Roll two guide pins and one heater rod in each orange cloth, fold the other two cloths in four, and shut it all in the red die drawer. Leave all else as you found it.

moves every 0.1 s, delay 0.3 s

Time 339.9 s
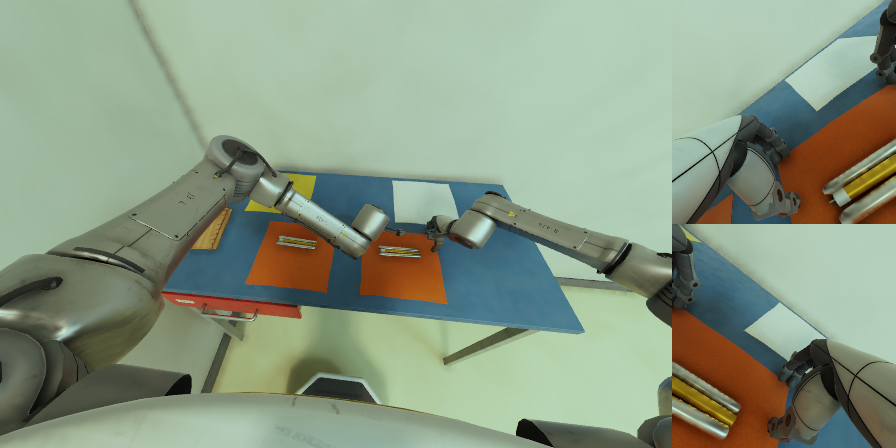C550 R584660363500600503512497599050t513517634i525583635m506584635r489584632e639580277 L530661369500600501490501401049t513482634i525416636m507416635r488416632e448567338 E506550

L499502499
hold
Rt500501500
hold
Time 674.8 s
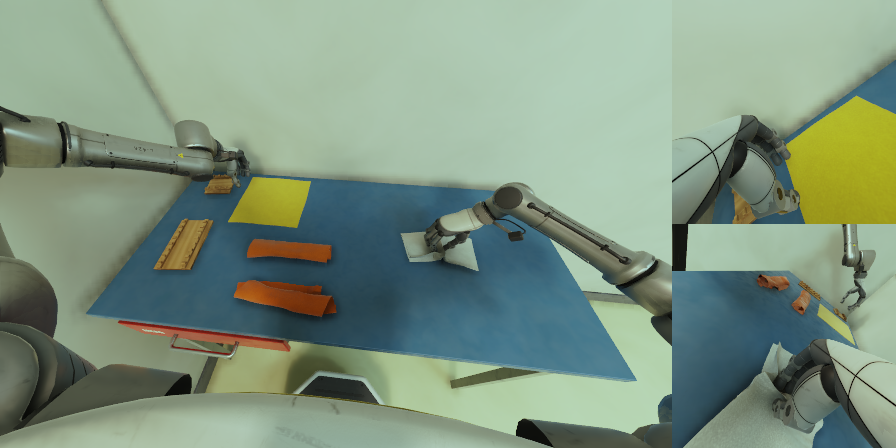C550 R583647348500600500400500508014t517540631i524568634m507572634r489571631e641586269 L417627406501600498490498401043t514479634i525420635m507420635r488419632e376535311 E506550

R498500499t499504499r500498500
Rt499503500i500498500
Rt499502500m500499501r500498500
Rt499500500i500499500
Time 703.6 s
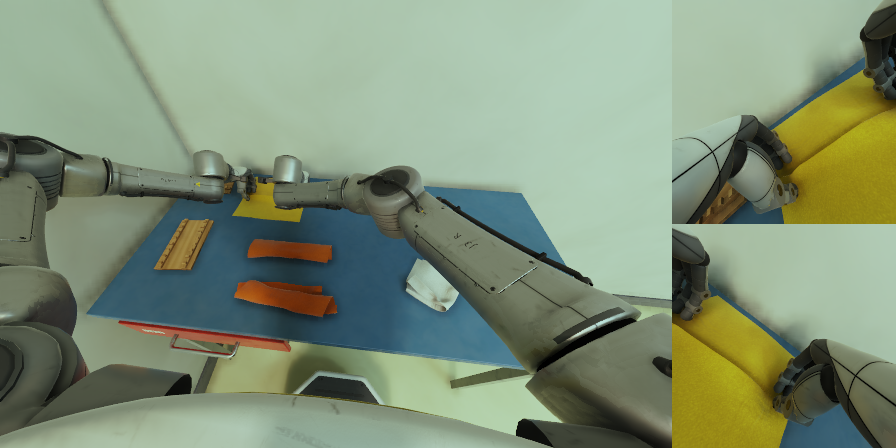C550 R466647403500600500510500599004t517543633i525563635m507563635r489563632e529571320 L418647408501600501490501401029t515472634i525426636m506427635r488426631e379551315 E506550

R501501496t498489501i500503500m500504500r500504500 Lt499505500i500496500m500495500r500497500
R501501495m500502500 L500501496t499505500i500496500m500495500r500497500
R501501495t498489500i500506500m500505500r500506500 Lt499506500i500495500m500494500r500496500
R502502495t499493500i500503500m500502500r500502500 L501500496t499505500i500496500m500495501
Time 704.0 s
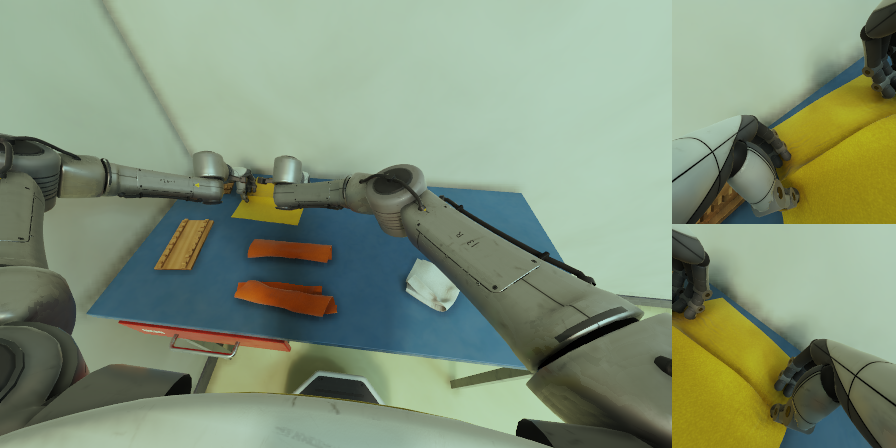C550 R466647402500600500510500599019t515531634i525566636m507567635r489567632e530570320 L417647408501600501490501401039t514477634i525421636m506423635r488423632e379552314 E506550

R501502496t499491500i500505500m500505500r500504500 Lt499505500i500496500m500495501r500497500
R501501495t499494500 L500500497t499505500i500495500m500495501r500497500
R501501495t499491500i500506500m500506500r500506500 L500501497i500498500m500495500r500497500
R501501496t499494501i500503500m500503500r500504500 L500501497t499504500m500494500r500496500
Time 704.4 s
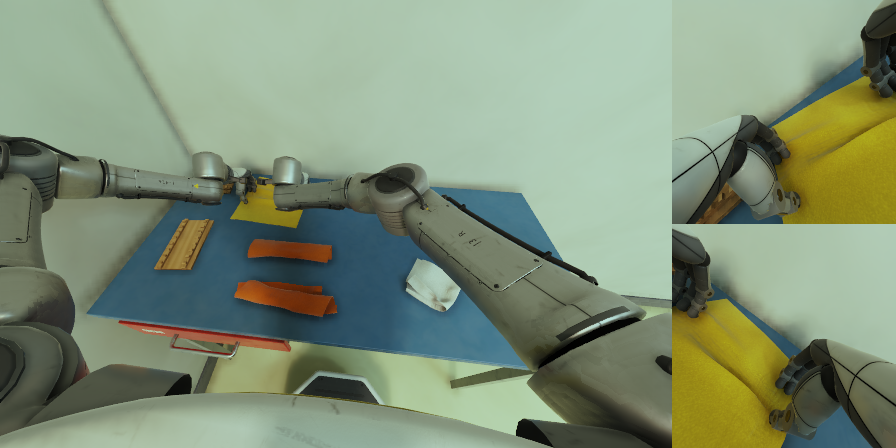C550 R466647401500600500510500599029t514526634i525571636m507571635r489572632e531570321 L418647407501600501490501401049t513482634i525417635m506417635r488419632e378551314 E506550

R501501496t499492500i500506500m500506500r500506500 L500500496
R502501495i500503500r500503500 Lt499505500i500499500m500494500r500497500
R502501495t499491500i500506500m500506500r500506500 L500500497t499505500i500498500
R502501496t499494500i500503500m500503500r500503500 L501500496t499506500i500496500m500495501r500497500
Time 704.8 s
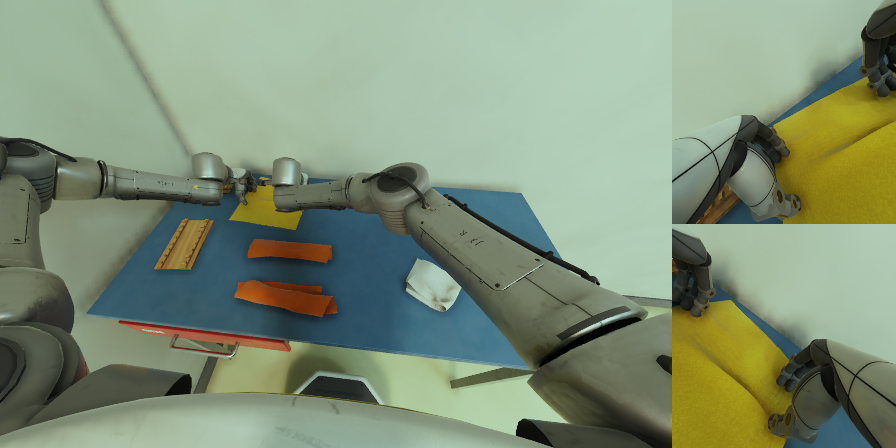C550 R465647400500600500510500599039t514520634i525576636m507576635r489577632e532570321 L417647406501600501490501401054t513484634i525414635m506414635r488415632e378552313 E506550

R501501496t499492500i500505500m500507500r500505500 L500500496t499506500i500495500
R501501496t499493500i500504500r500504500 L500500497
Ri500504500 Li500499500m500499500
Ri500503500 L501501498i500501500
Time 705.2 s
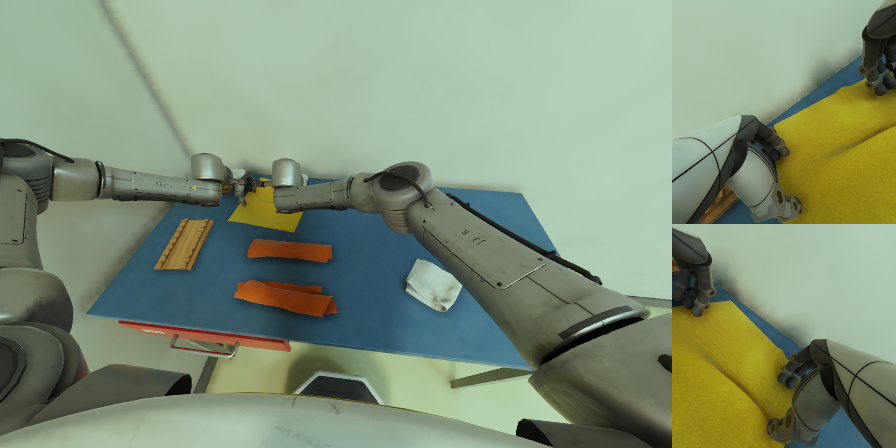C550 R466647399500600500510500599050t513515633i525581636m507581635r489582632e533570321 L417647405501600501490501401060t512487634i525413635m506409635r488412632e377551312 E506550

Lt500494500i500503500m500501500r500503500
R502500498500500500500t500498501i500502500 Lt501487499i499506500m500503500r500504500
Rt499497501 Lt501482499i499508500m500504500
Rt500506500i500497500m500499500r500497500 Lt501485498i499508499m500505499r500503500
Rt501513499i500493499m500497500r500494500 Lt500492499m500505499r500505500
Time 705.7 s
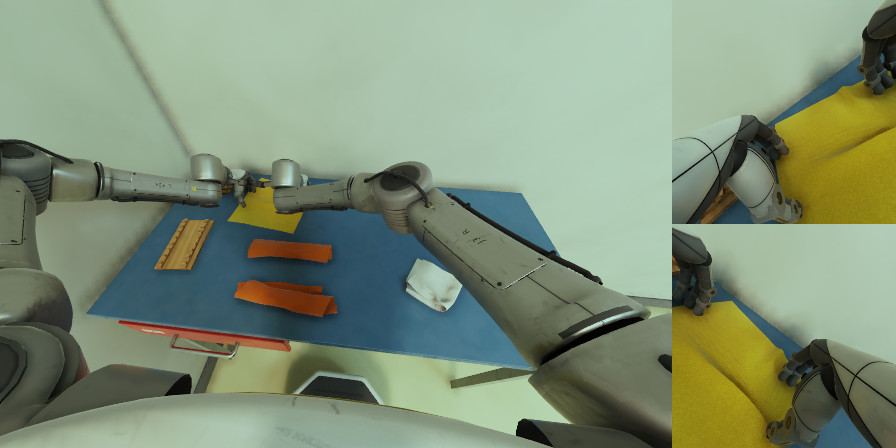C550 R465647399500600500510500599057t512512633i525585635m507586635r489586632e533570322 L417647405501600501490501401064t512490634i525411635m507409635r488411632e377552312 E506550

Rt501518498i499491499m500496499 Lt499497500i500505500m500505500r500506500
Rt501515498i500493499m500496499r500495500 Lt499501501r500506500
Rt500507499i500495500m500496500r500495500 Lt499502501i501502501r500504500
Rt499492501i501505501m500501501r500504500 Lm500502500r500504500
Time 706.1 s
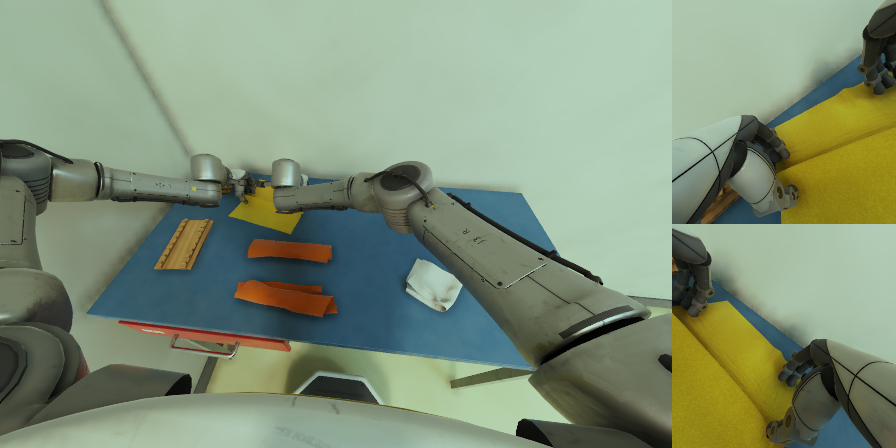C550 R466647399500600500510500599053t513515634i525583635m507585635r489583632e533570322 L417647405501600501490501401040t515473633i524419635m507415634r488416632e377552312 E506550

Rt497485502i500509501m500505501r500508500 Li500501500m500502500r500503500
Rt497484502 Lr500503500
Rt498487501m499505501 Lm500502500
R501501498t499491500m500501500 Li500501500
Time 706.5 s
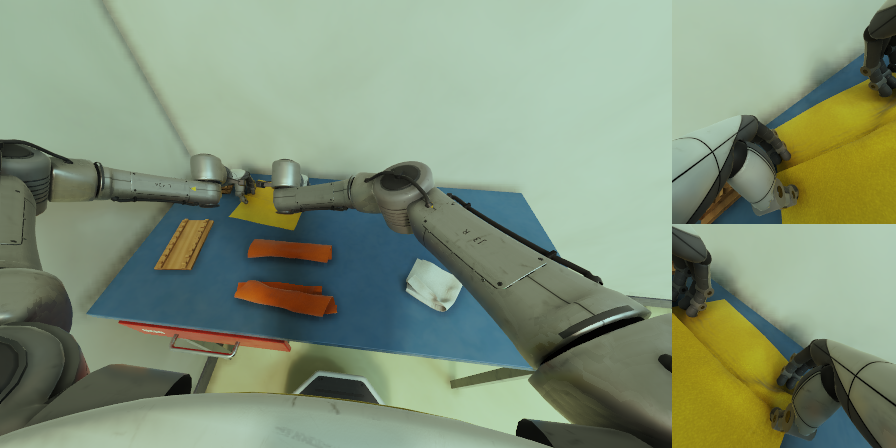C550 R466647399500600500510500599035t515527633i525577635m507581635r489578632e533570322 L417647405501600501490501401038t515473634i525422635m507418635r488423632e377552312 E506550

Lr500501500
Rt500497500
Rt500499500
Rt500501500
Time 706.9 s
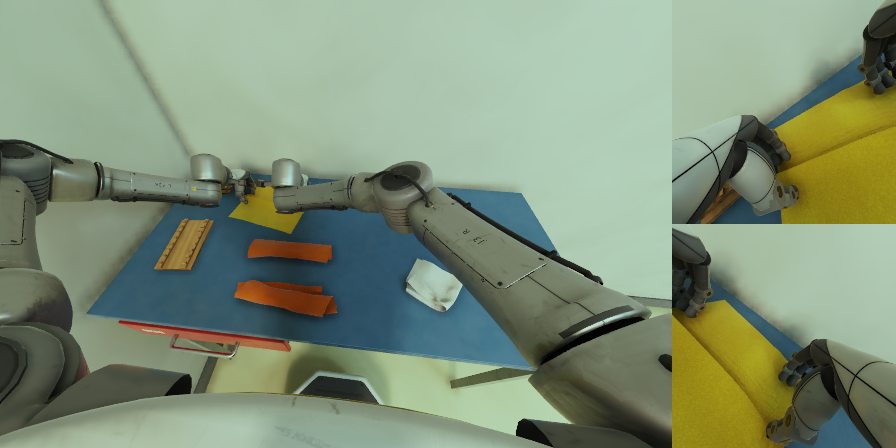C550 R466647399500600500510500599057t512512634i525585635m506586635r489586632e533570322 L417647405501600501490501401036t515474634i524422635m507420635r488426632e377552312 E506550

hold
Rt500502500
R501499499t500503500
R501495499t501504500 Lt500501500
R501490498t501504500
R500490496
R499494493
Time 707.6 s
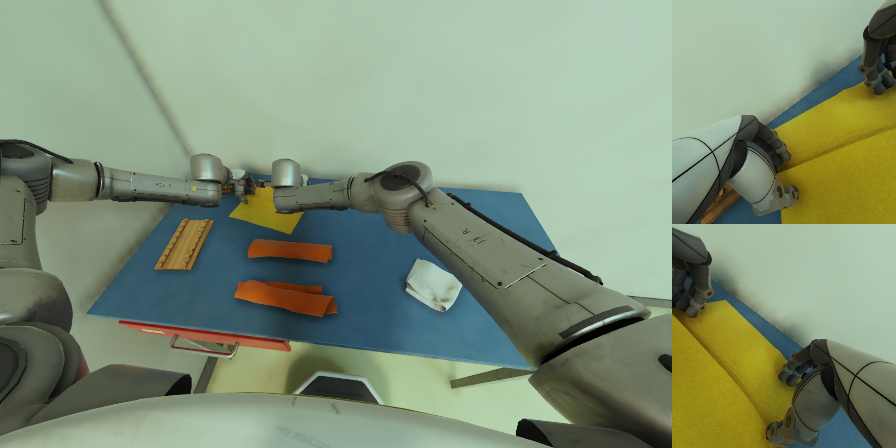C550 R466647399500600500510500599058t512512634i525585635m507586635r489586632e533570322 L417647405501600501490501401036t515474634i524422635m507421635r488426632e377552312 E506550

R497497487e500496501
R496498481e504495501
R496499479e503498501
R497500482
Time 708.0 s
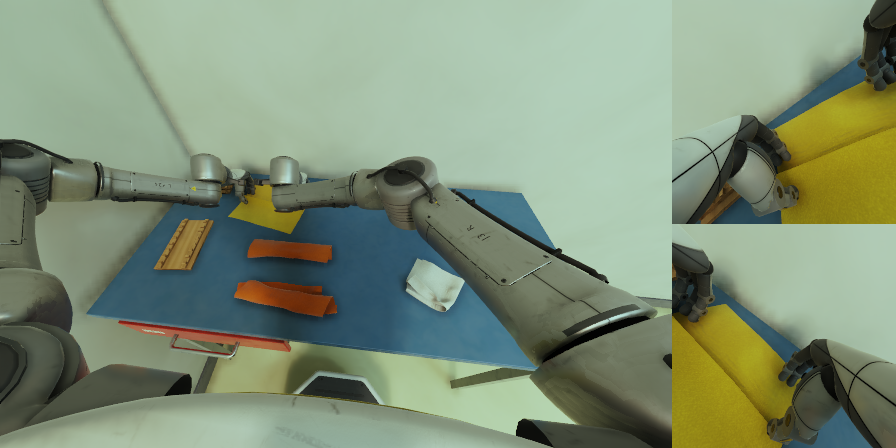C550 R465644397500600500510500599054t513515634i525585635m507586635r489586632e535568322 L417647405501600501490501401036t515474633i524423635m507421635r488426632e376552312 E506550

R499502489
R501504495
R501507497
R501507498t500498500i500503500m500502500r500502500 Lt500501500
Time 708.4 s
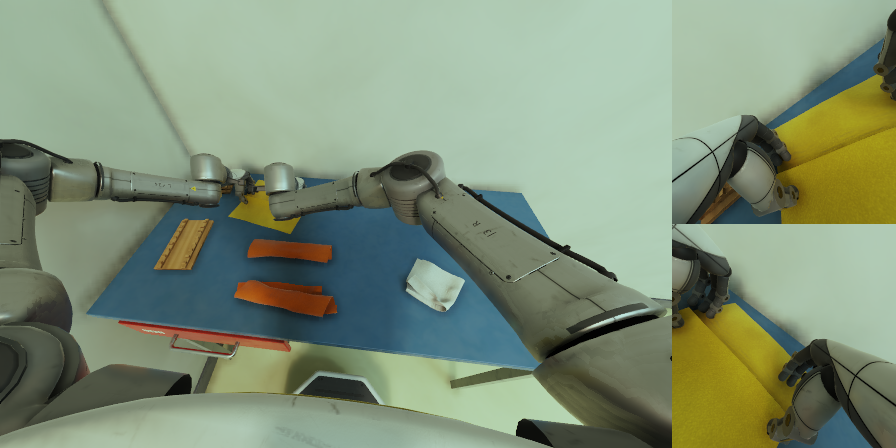C550 R463644390500600500510500599054t513515634i525585635m507586635r489586632e537566324 L417647405501600501490501401036t515474633i524423635m507421635r488426632e376551312 E506550

R501504500m500503500r500503500 L501500498t499505501i500497501m500497501r500496500
R501501501m500502500r500502500 Lt499504500i500498500m500499500r500495500
R501500501t499496500i500504500m500505500r500503500 L501500498t499507500i500494500m500496500r500490500
R501500501t500498500m500503501r500501500 L501501498t500502500i500498500m500500501r500495500
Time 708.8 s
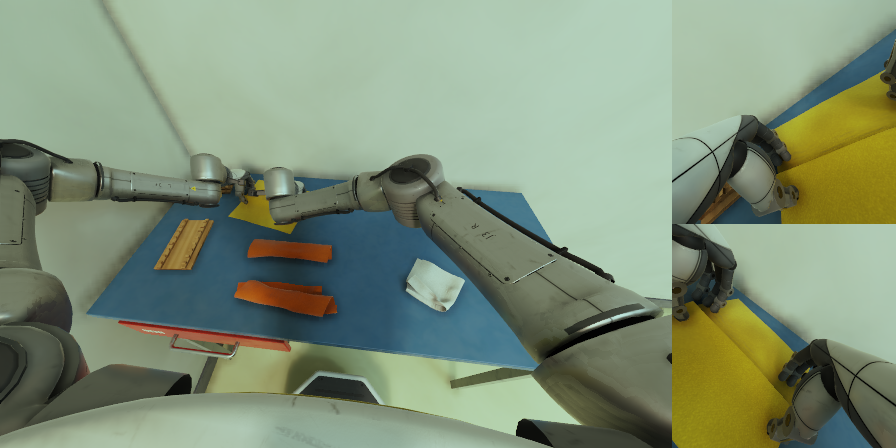C550 R463647389500600500510500599054t513515634i525586635m507586635r489587632e537568323 L417647405501600501490501401036t515474633i524423635m507421635r488426632e377551312 E506550

R501500501t499495500i500506500m499507501r500504500 L501500498t499505500i501494500m500497500r500494500
R501500501t500497500i501504500m499504501r500502500 L500500497i501496500r500498500
R502500501t499494500i500505500m499508500r500505500 Lt499508500i501492500m500494500r500495500
R502500501t500498500i500501500m500505500r500502500 Lt499504500i500496500m500497500r500499500
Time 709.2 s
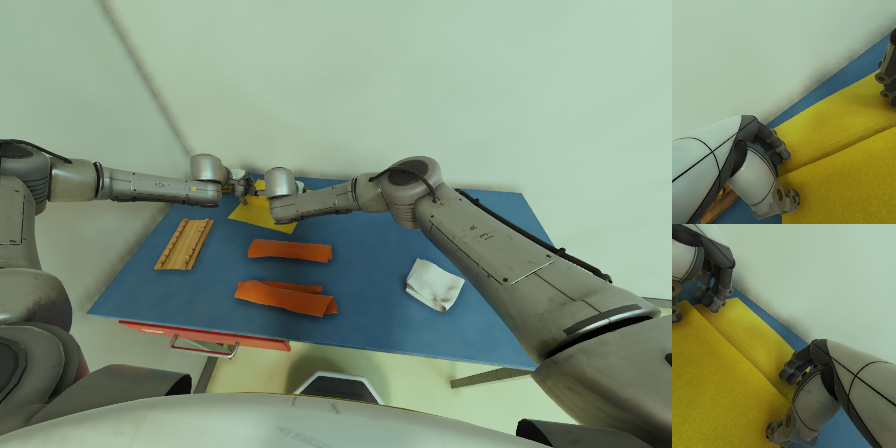C550 R463647390500600500510500599062t512512634i525590635m507590635r489590632e536568323 L417647404501600501490501401045t514480634i524419635m507418635r488418632e376552312 E506550

R502500502t499497500i500503500m500508500r500505500 Lt499507500i500494500m500494500r500496500
L501500498r500498500
R501500501t499496500i500504500m500508500r500505500 Lt499508500i500493500m500492501r500495500
R501500501i500502500m501505500 Lt499505500i500496500m499495501r500497500
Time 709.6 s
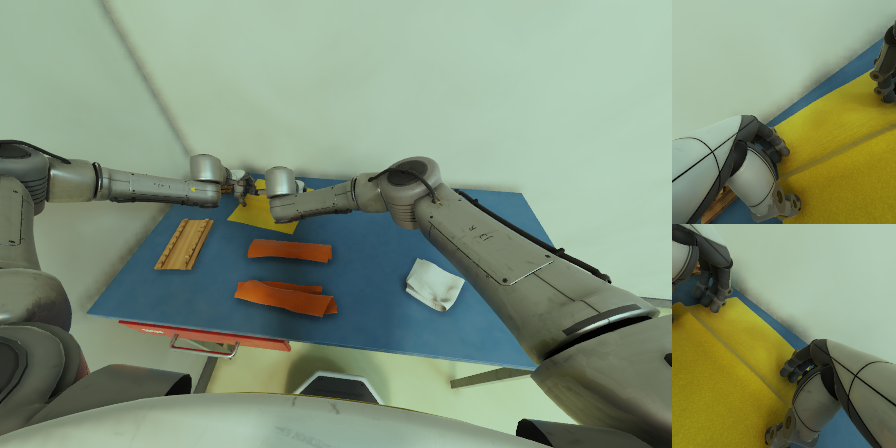C550 R463647391500600500510500599072t511507634i525595635m506595635r489594632e536568323 L417647404501600501490501401055t513485634i525413635m507414635r488414632e376551312 E506550

R501500501t499495499i500504500m501506500r500504500 L500500498t499507500i499493500m499492501r500495500
R501500501t499495499 Li500498500
R501500501t499494500i500504500m500506501r500504500 L500500497t499506500m500492500r500496500
R502500501t500498500m500504501 Lt500501500i500501500m500494500r500497500
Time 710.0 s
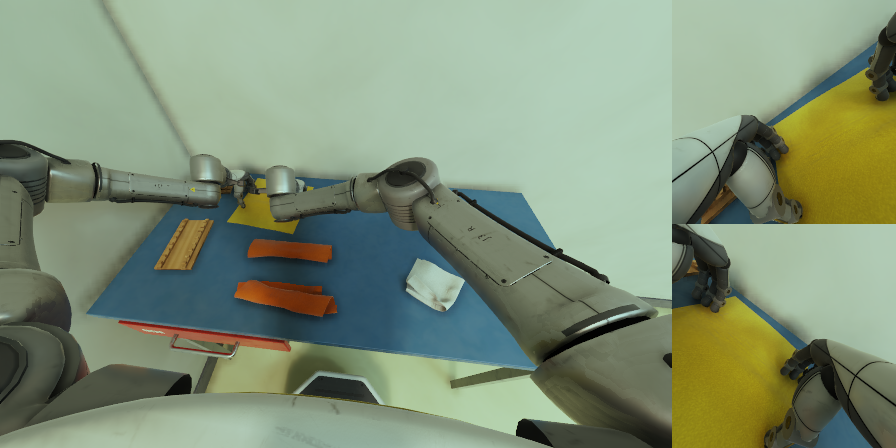C550 R463647392500600500510500599080t511504634i525598636m506602635r489599632e535569323 L417647404501600501490501401067t512491634i525407635m507409635r488410632e376551312 E506550

R502499501t500498500i500504500m500505500r500504500 Lt500498500
R502500502t500498500i500504500r500503500 L501500498t500494500i500503500m500501500r500502500
Ri500504500m500504500r500504500 Lt500489500i500506500m500505500r500504500
R501499501t500498500m500502500 Lt500488500i500506500
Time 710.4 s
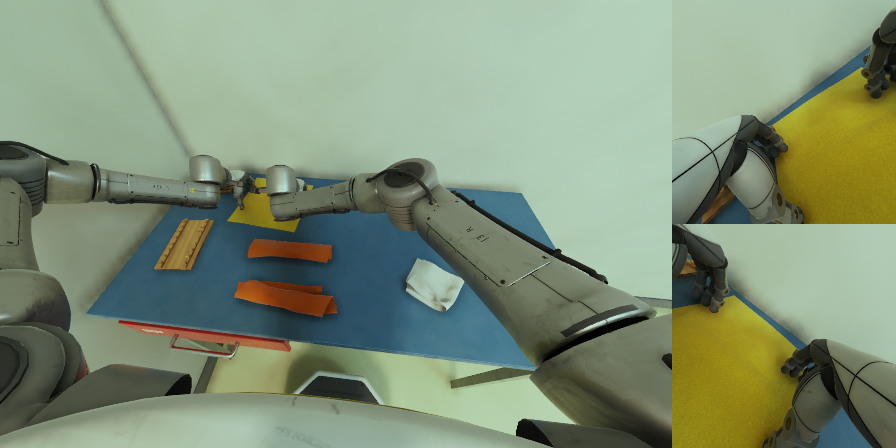C550 R463647393500600500510499599091t510498634i525602636m507607635r488603632e535569323 L417647403501600501490501401077t511497634i525405635m506402635r488406632e376552311 E506550

R502499501t500497500i500503500m500503500r500503499 Lt500494500i500502500r500501500
R502499501r500503499 L501500498t499502500i500497500m501501500r500497500
R501496500t500497500i500502500 L501497498t498509500i500493500m501497500r500493500
R501493499 L500494498t498510500i500493500m500496500
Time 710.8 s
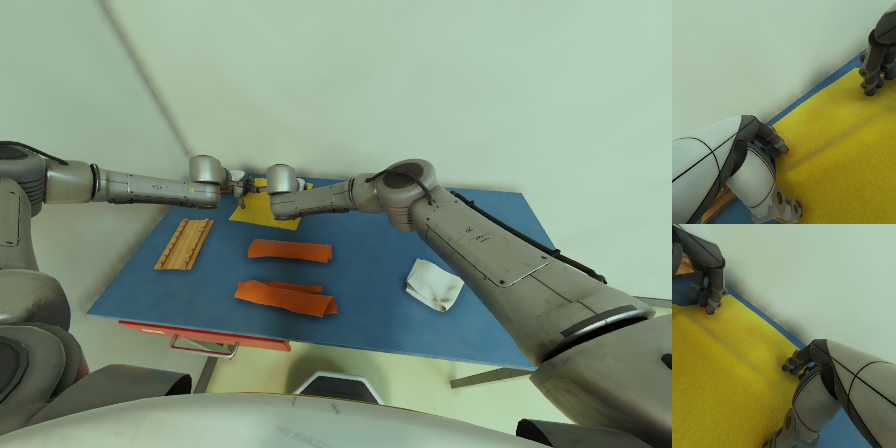C550 R463647394500600500510500599097t510496634i525607636m507611635r488607632e534569322 L417647403501600501490501401065t512488634i525409635m506405635r488408632e375551311 E506550

R501491498m500499500 L500491499t499508500
R501490498m500497500 L501489498t500503500
R502490498 L502490498
R502491498 L501492499
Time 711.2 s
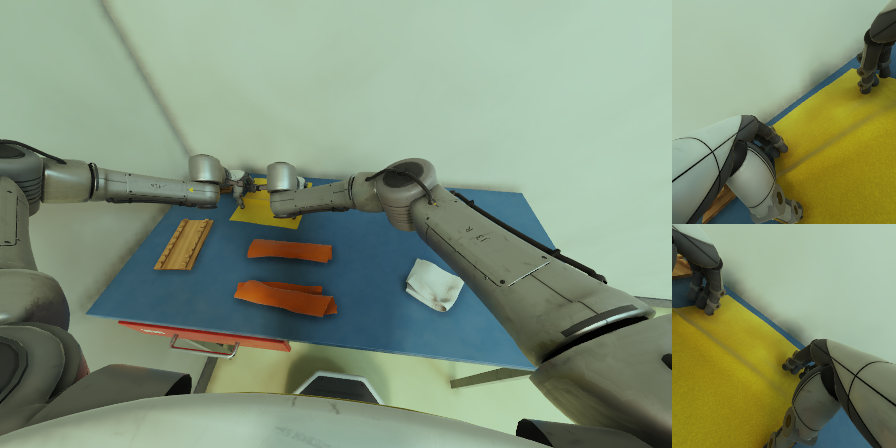C550 R463646394500600500510500599102t509493633i525610635m507613635r488610631e535568322 L417646402501600500490501401073t511493634i525404635m507404635r488403632e375551310 E506550

R501495499 L501494499
L501497499
hold
hold
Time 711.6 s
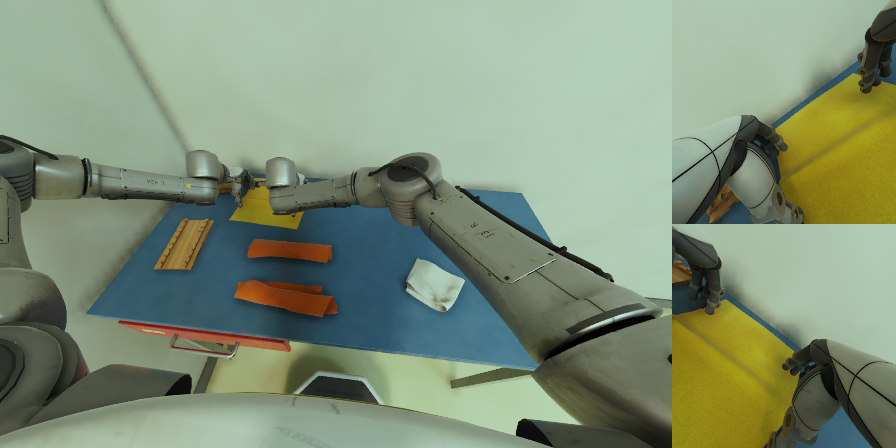C550 R464642394500600500510500599101t509492633i525610636m507610635r488610631e536566323 L417643402501600501490501401078t511496634i525402635m506402635r488402632e375548310 E506550

Rt500503500i500498500m500497500r500498500 L501499499t500499500i500502500m500502500r500501500
R502499499t500504501m500498501r500495500 L501499500t501496500i500504500m500505500r500504500
R502499500t500509502i499496501m500497501 L501499501i500505500
R502499500500501500500t500502500i500498500m500497500 L501498501t501496500i500505500m500505500r500504500
Rt500502500i500496500m500496500r500496500 L502498501501501500500t501496500i500504500m500504500r500504500
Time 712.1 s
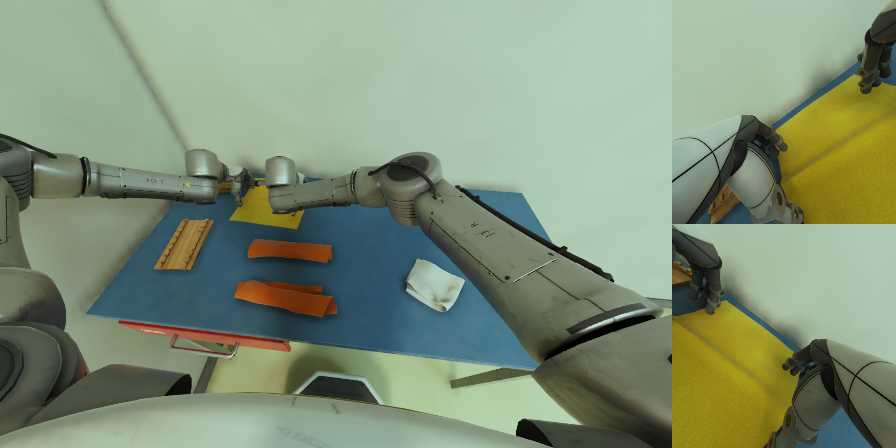C550 R464642394500600500510500599100t509493634i525609636m507609635r488610631e536566323 L417643402501600501490501401078t511496634i525403635m506402635r488402632e375548310 E506550

R502498499t500499499i500498499m500496500r500495500e495499499 L502499501t501496500i500504500m500505500r500505500
R502498500501500500500t500502499i500497499m500495500e495499499 L501499500t501496500i500504500r500505500
R502498501t501504500i500496500m500495500r500495500 L501499501t501496500i500505500m500504500r500505500
Ri500495500m500495500 L501499501t501496500i500504500m500504500r500504500
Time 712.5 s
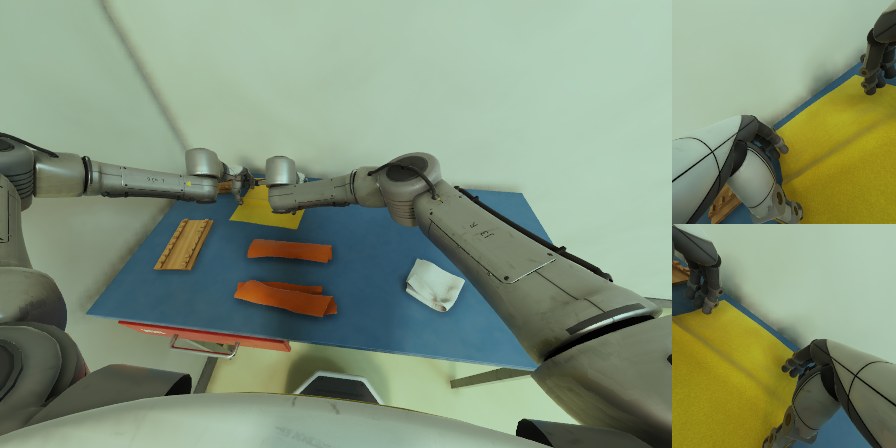C550 R464642395500600500511500599091t510498634i525605636m507605635r488604631e535566323 L417642403501600501489501401067t512492634i525409635m506408635r488407632e375548310 E506550

R502499500t501504500i500494500m500495500r500495500 L501499501t501496500i500504500m500504500r500505500
R502499500500501500500m500495500r500496501 L501498501500501500500t501496500i500504500m500504500r500504500
Rt501504500i500495500m500495500r500495501 Lt501496500i500505500m500504500r500505500
R502499499t501504500i500495500m500495500r500496500 L501499500t501496500i500504500m500504500r500504500
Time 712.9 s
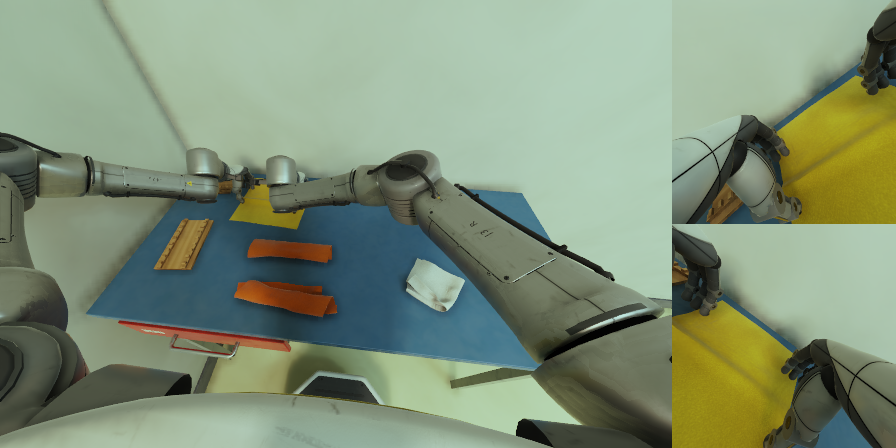C550 R464642396500600501511499599081t511502634i525599635m507599635r488598631e535565323 L417643404501600501489501401056t513486634i525414635m506414635r488413632e376548311 E506550

R502499500t501505500i500494500m500495500r500495500 L501499501t501496500i500504500m500504500r500505500
Ri500495500m500495500r500496500 Lt501496500i500504500m501504500
R502498500t501504500i500495500m500495500r500496500 L502498501t501496500i500505500m501504500r500504500e505500506
Rt501504500i500495500m500495500r500496500 L501498501501501500500t501496500i500504500m500504500r500504500e504499506
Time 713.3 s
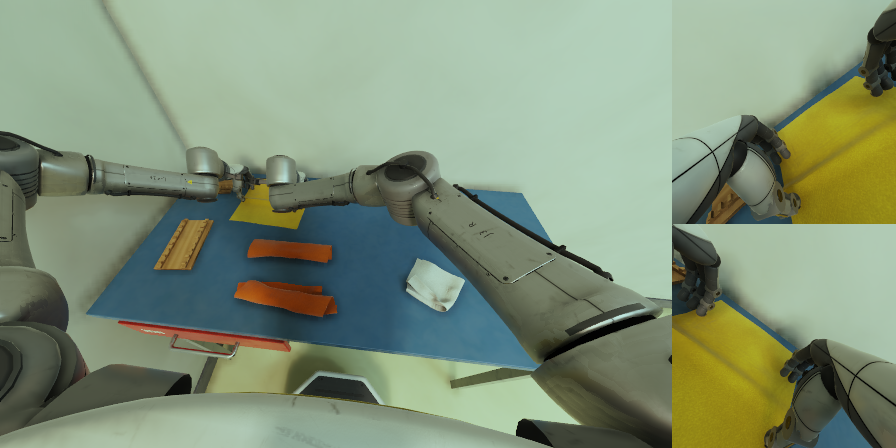C550 R464642396500600500512500599072t511506634i525594635m507593635r489593632e535566323 L417642405501600501488501401047t513482634i525419635m506418635r488418632e376548311 E506550

R502499499501501500500t501506500i500495500m500495500r500495500 L501498501t501496500i500504500m500504500r500505500
R502499500i500496500m500496500r500496500 L501499501t501496500i500504500m500504500
R502499500t501505500i500496500m500496500r500495500 Lt501496500i500504500m500504500r500504500
Rt501504500i500496500m500496500r500496500 L501499500i500504500m500504500r500504500
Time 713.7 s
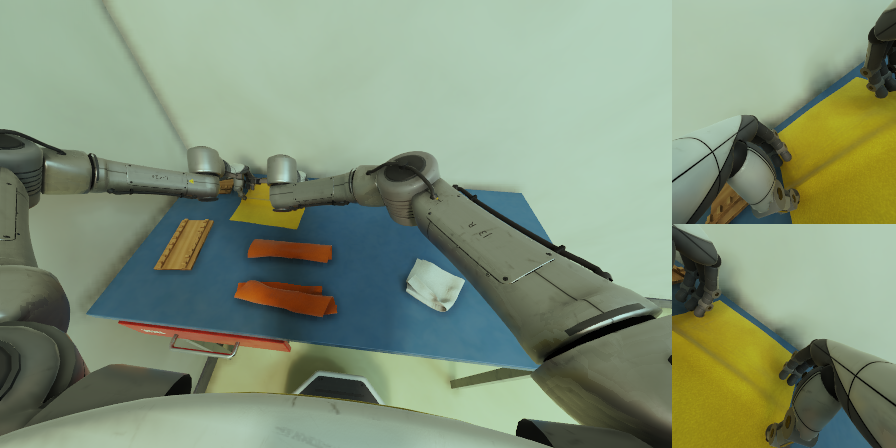C550 R465642397500600500512500599061t512511634i525587635m507587635r489588631e534566323 L418643406501600502487502401038t514477634i525424635m507423635r488423632e377548312 E506550

R503498500t501504500i500495500m500495500r500495500 L501499500t501496500m500503500
Rt501504500i500496500m500496500r500496500 L501499500500501500500
R502499500t501504500i500495500m500496500r500496500 Lt501496500
Rt501504500i500496500m500496500r500496500 Lt500498500i500502500
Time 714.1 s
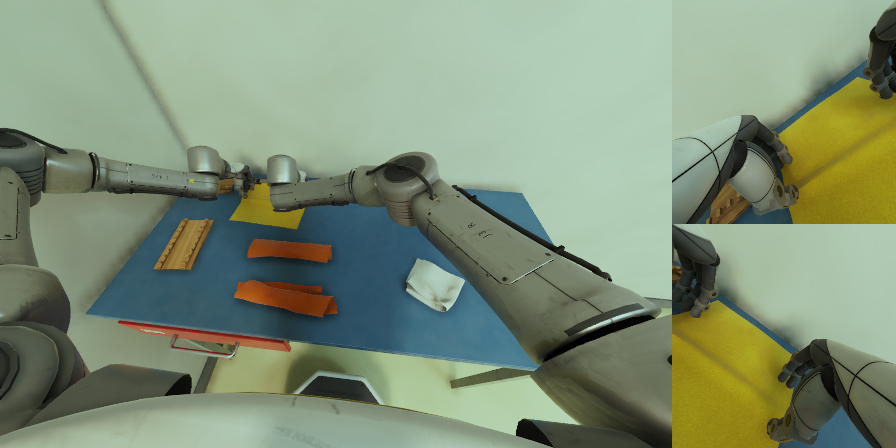C550 R465642397500600501513499599048t513517634i525581635m507581635r489582631e534566323 L418642407501600502487502401027t515473634i525430635m507429635r488429632e378548313 E506550

R502499499t501505500i500495500m500495500r500495500 Lt500494499i500504499m500502500
R502498500501501500500i500496500m500496500r500496500 Lt500499500i500499500m500501500
Rt501505500i500495500m500495500r500496500 Li500498500
R502499499i500496500m500496500r500496500
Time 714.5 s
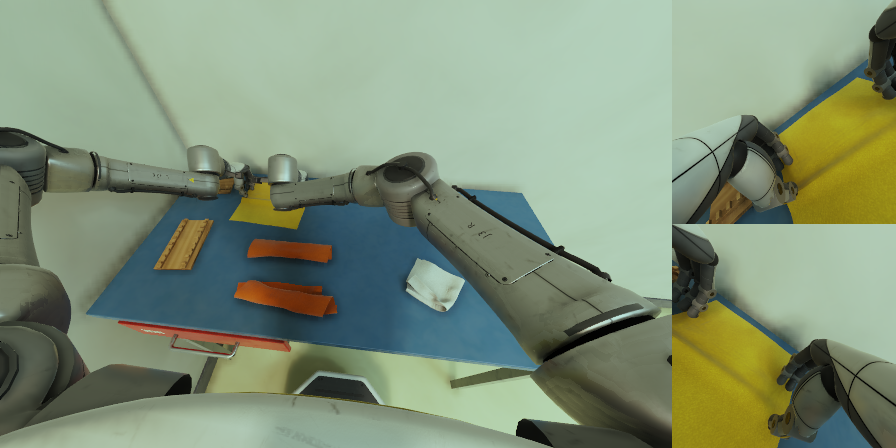C550 R465642398500600501513499599039t514521634i525576635m506577635r489577631e534566322 L418642408501600502486502401023t515469634i525431635m507430635r488430632e378548313 E506550

R502499499t501504500
R502502499t501504500 L501502498
R501505499t501504500 L501505498
R501507498t500502500i500499500m500499500 L501506499
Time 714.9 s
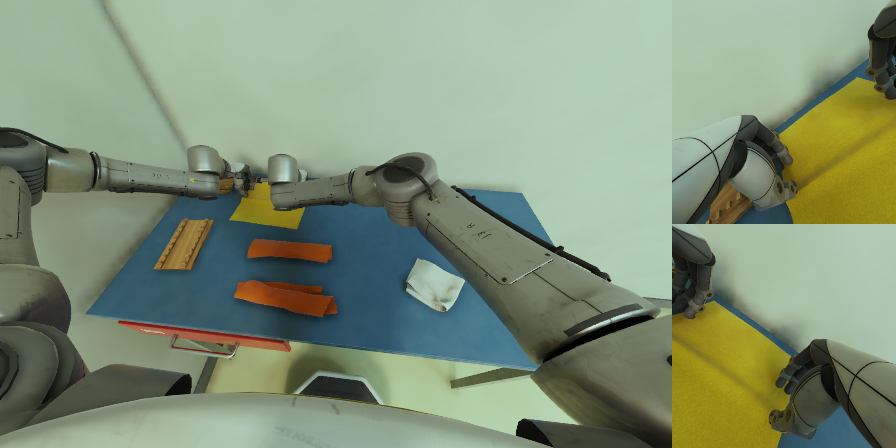C550 R466642398500600502514498599029t515526634i525571635m506571635r489572631e534566322 L418643407501600502486502401021t516468634i525430635m507431635r488430632e378548313 E506550

R501506498t500506499i500496499m500498499 L501505499
R501505498t500501500i501500500m500500499 L501505499
R502504498i500501500m500501500 L501505499
R502503498 L501504499
